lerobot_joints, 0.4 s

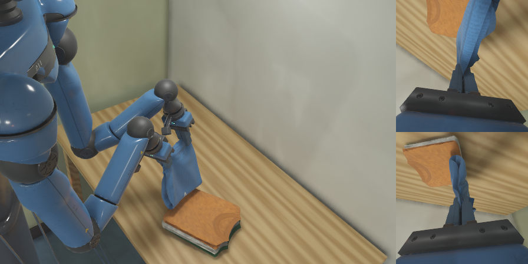R joints -54 9 118 -7 -99 -4, 378 147 1073, 36 29 -89, -79 60 -13, 8. L joints 7 1 130 2 -112 49, 455 253 1073, 32 0 -95, -77 58 -26, 8. Torso joints 804. Base. Camera 291 -826 2016, 14 76 -64, 99 -14 6
{"right_j1.pos": -53.8, "right_j2.pos": 8.5, "right_j3.pos": 117.6, "right_j4.pos": -7.0, "right_j5.pos": -99.4, "right_j6.pos": -3.8, "right_grip.pos": 9, "left_j1.pos": 6.9, "left_j2.pos": 0.5, "left_j3.pos": 130.2, "left_j4.pos": 2.3, "left_j5.pos": -112.0, "left_j6.pos": 48.7, "left_grip.pos": 8, "t1.pos": 803.7, "forward.pos": 0.0, "left.pos": 0.0, "turn_left.pos": 0.0}

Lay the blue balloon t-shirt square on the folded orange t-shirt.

{"right_j1.pos": -52.0, "right_j2.pos": 6.0, "right_j3.pos": 117.2, "right_j4.pos": -3.2, "right_j5.pos": -97.5, "right_j6.pos": -3.1, "right_grip.pos": 4, "left_j1.pos": 3.6, "left_j2.pos": 0.2, "left_j3.pos": 127.1, "left_j4.pos": -1.3, "left_j5.pos": -112.5, "left_j6.pos": 50.0, "left_grip.pos": 5, "t1.pos": 803.8, "forward.pos": 0.0, "left.pos": 0.0, "turn_left.pos": 0.0}
